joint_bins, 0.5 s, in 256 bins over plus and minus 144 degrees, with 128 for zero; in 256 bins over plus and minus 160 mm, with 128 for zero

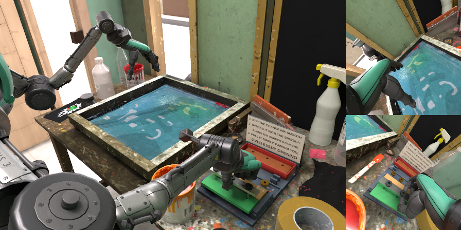R joints 34 70 -48 96 64 -36 14, 522 -359 75, 2 4 -100, 98 20 3, 8, tips 18 31 107, 18 62 108, 6 45 63, -10 42 56, -22 42 51. L joints 38 7 -18 107 5 -99 20, 556 125 234, 0 0 -100, -100 0 0, 96, tips 15 12 123, 21 -106 124, 4 -106 125, -13 -107 122, -28 -104 102. Torso joints 259. Base. Camera 118 -705 597, 48 72 -51, 81 -58 -7

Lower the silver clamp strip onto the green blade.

128 127 128 127 128 128 128 0 128 128 128 128 128 128 128 128 128 128 128 128 128 128 128 128 128 128 128 128 128 128 255 128 128 128 128 128 128 128 128 128 128 128 128 128 128 128 128 128 128 128
